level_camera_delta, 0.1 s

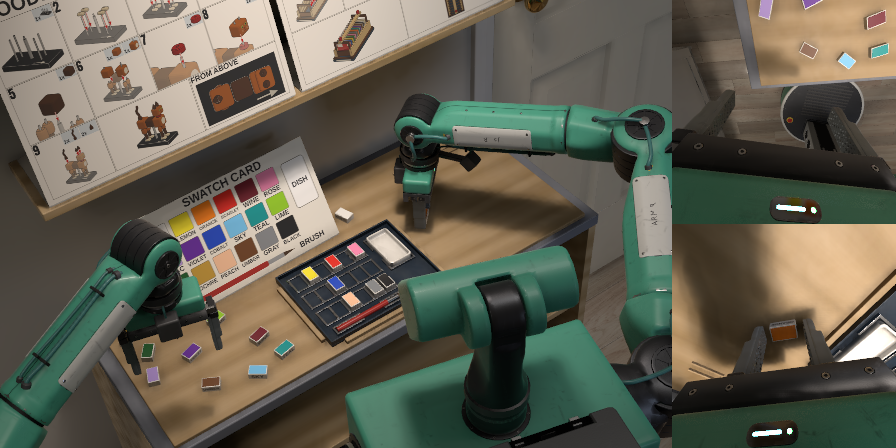R 50 1306 1364, 0 100 -1, -20 -1 -98, 44. L -326 1164 952, 0 100 0, 95 0 32, 110. Base. Camera 1331, -6 70 72, 100 8 0

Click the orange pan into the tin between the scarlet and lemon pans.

R500500500500500500474 L500500500 B500500500
